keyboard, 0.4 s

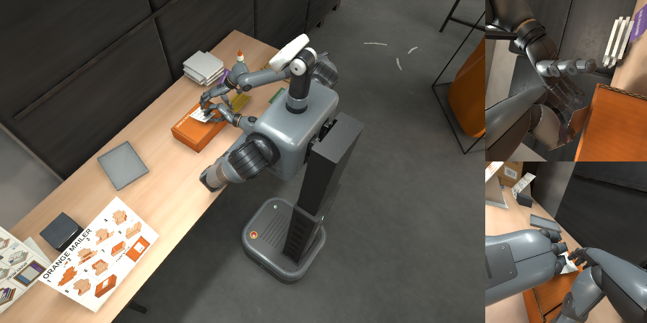R -175 1234 1052, -12 97 -20, -99 -12 -1, 96, tips 17 -27 116, 30 119 115, 6 120 116, -19 120 113. L -204 1225 992, -87 48 4, 35 67 -65, 13, tips 17 -32 123, 25 -62 124, 6 -61 124, -14 -62 121. Base. Camera 2237, -3 86 51, 100 4 0

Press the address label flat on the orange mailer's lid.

R> a2 f5 s10 k2 q2 thumb 0 1 0 index 0 -1 1 middle 0 -1 1 L> d4 s2
